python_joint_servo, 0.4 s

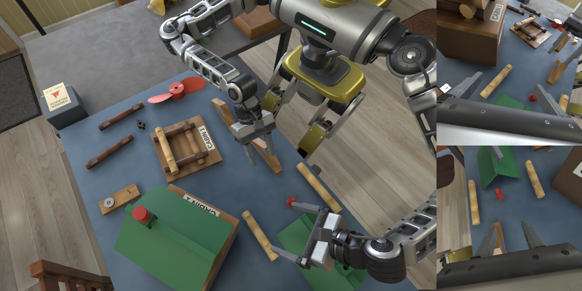R joints 74 22 -86 113 -115 59 18, 373 90 98, 15 57 -81, 97 -26 0, 52. L joints 40 61 -36 89 -68 73 -64, 484 267 119, 20 -74 -64, -97 -26 0, 110. Torso joints 358. Base. Camera 673 261 771, -31 -37 -88, -72 69 -4
right.servo_j([1.286, 0.390, -1.505, 1.978, -2.010, 1.026, 0.309])
right.gripper.move(0.052)
left.servo_j([0.701, 1.071, -0.623, 1.545, -1.180, 1.266, -1.120])
left.gripper.move(0.110)
torso.move(0.358)
base.move(0.000, 0.000, 0.000)

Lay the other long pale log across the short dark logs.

right.servo_j([1.261, 0.055, -1.551, 1.896, -2.196, 1.083, 0.549])
left.servo_j([0.701, 1.071, -0.623, 1.546, -1.179, 1.266, -1.119])
